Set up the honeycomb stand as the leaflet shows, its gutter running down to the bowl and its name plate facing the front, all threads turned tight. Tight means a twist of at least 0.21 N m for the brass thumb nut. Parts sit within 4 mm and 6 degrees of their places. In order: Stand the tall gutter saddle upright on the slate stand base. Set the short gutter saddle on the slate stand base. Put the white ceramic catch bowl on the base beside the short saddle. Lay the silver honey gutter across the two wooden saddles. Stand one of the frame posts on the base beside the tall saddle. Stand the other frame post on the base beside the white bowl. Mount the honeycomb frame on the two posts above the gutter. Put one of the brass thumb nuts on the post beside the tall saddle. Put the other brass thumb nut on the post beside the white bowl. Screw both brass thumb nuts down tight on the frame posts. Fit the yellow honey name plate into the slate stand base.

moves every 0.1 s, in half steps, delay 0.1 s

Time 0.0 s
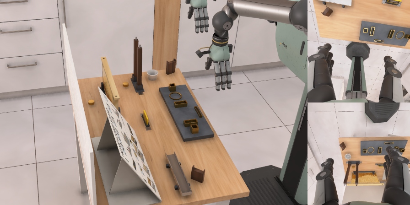C536 R562729718500600499531499405126t500425645i523574647m500574647r477574647e625642760 L573734613501600500470500595126t500576645i523426647m500426647r477426647e629645564

R504498499 L504498499
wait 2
R503498503498502500500
R503498505496502501500
R506498509496502501500
R507498511494504501500
R507498511492504502500
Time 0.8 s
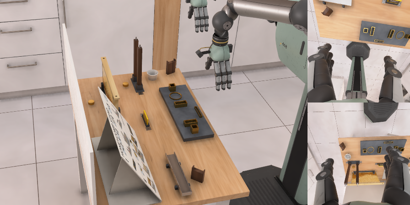C536 R562729719500600497529497404126t500425645i523574647m500574647r477574647e626643762 L573734614501600500470500595126t500576645i523426647m500426647r477426647e629645564

R507498513492504502500
R510502514492504502500
R510502514490504501500
R510504514488504501500e517524527
R511506512486504501500e519528528
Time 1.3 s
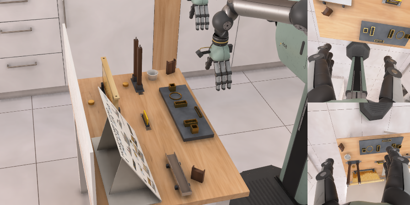C536 R564729723498599489526489404126t500425645i523574647m500574647r477574647e630649770 L573734614501600500470500595126t500576645i523426647m500426647r477426647e629645564

R512508507486504501500
R511510503484502500500
R511514501482500501500
R512516497482500501500e508556533
R512518489482498501500e503558530
